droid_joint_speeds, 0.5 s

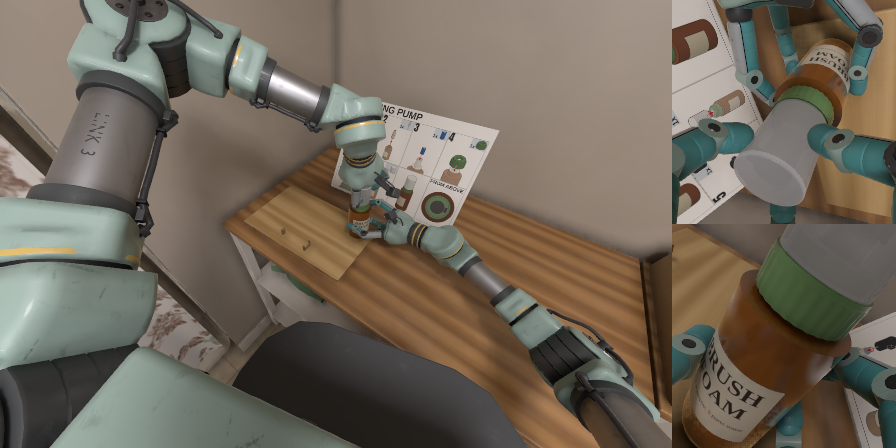R joints 49 16 -64 74 -75 28 -163, 595 127 862, 31 93 -19, 95 -32 0, 52, tips 0 -54 148, 20 14 148, -19 15 148. L joints 118 26 -124 107 -119 70 -114, 571 131 973, 43 3 -90, -90 -2 -44, 41, tips 0 25 145, 24 -16 146, -27 -16 146. Torso joints 332. Base. Head 20 47. Camera 99 28 1366, 64 23 -73, 34 -94 0

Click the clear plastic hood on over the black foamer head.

[0.00, 0.01, -0.01, 0.02, -0.01, -0.01, 0.02, 0.74, 0.000, 0.000, 0.000, 0.000, 0.000, 0.000, 0.000, 0.000, 0.000, 0.05, 0.01, 0.02, 0.01, 0.04, 0.03, -0.03, 0.81, 0.000, 0.003, 0.000, 0.000, 0.000, 0.000, 0.003, 0.000, -0.002, 0.000, 0.000, 0.000, 0.000, 0.00, 0.00]
